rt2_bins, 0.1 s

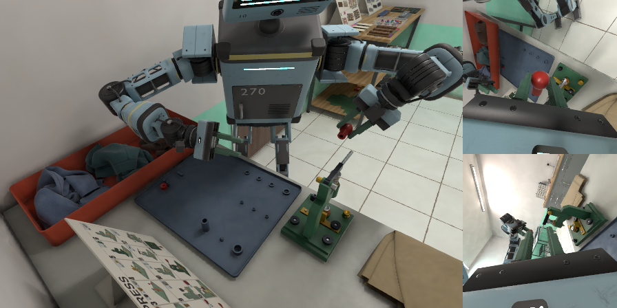R 469 -105 260, 36 93 0, 46 -18 -87, 28. L 413 205 276, -20 -52 -83, 45 70 -55, 32. Base. Camera 1027 -79 701, -77 -6 -64, -4 100 -5

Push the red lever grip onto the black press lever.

0 128 128 128 128 128 128 190 133 132 129 128 122 125 255 128 128 128
